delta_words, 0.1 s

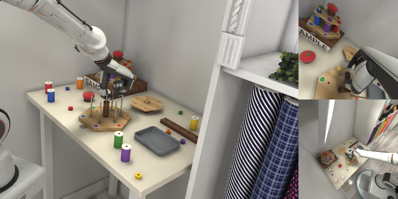R -87 511 1113, 1 100 -1, 73 0 68, 4, tips 25 48 154, 26 84 156, 9 63 93, -15 60 82, -32 58 74. Camera 587, 5 41 91, 99 -12 0

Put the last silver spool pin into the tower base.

R up 12 open 3t500498500i500503500m499499510r500498507l501498505
